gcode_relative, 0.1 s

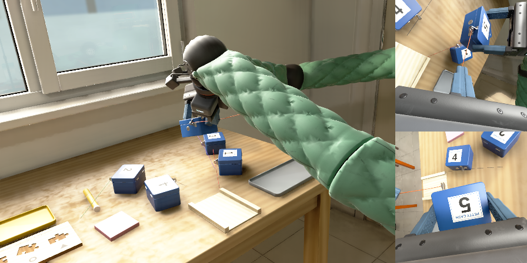R 860 199 164, 5 55 -83, 83 -48 -27, 90. L 782 301 208, 11 -61 -79, -26 -78 57, 0. Camera 589 1050 448, 29 -90 -33, -96 -27 -9

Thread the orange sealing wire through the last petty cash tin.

T1 G91 G1 X0.0 Y0.0 Z0.0 A0.0 B0.0 C0.0 S79.6
T2 G91 G1 X2.0 Y-0.4 Z-0.2
